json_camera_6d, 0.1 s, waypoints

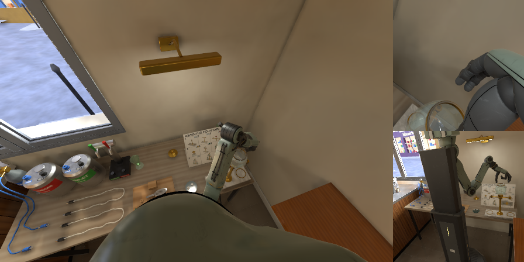R 254 98 729, 4 63 78, 93 -32 20, 94, tips 19 -1 148, 31 113 150, 8 113 150, -13 48 80. Base. Head -18 50. Camera 1042, 0 -64 -77
{"arm": {"position": [0.254, 0.098, 0.729], "rotation": [-0.376, -0.711, 0.594, 0.926, -0.318, 0.205], "gripper": 0.094, "thumb": [0.019, -0.001, 0.148], "index": [0.031, 0.113, 0.150], "middle": [0.008, 0.113, 0.150], "ring": [-0.013, 0.048, 0.080]}, "base": [0.000, 0.000, 0.000], "head": [-0.316, 0.872]}

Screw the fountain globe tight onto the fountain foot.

{"arm": {"position": [0.257, 0.095, 0.732], "rotation": [-0.516, -0.652, 0.555, 0.855, -0.428, 0.293], "gripper": 0.094, "thumb": [0.020, -0.001, 0.148], "index": [0.031, 0.113, 0.150], "middle": [0.008, 0.112, 0.150], "ring": [-0.013, 0.048, 0.080]}, "base": [0.000, 0.000, 0.000], "head": [-0.328, 0.884]}
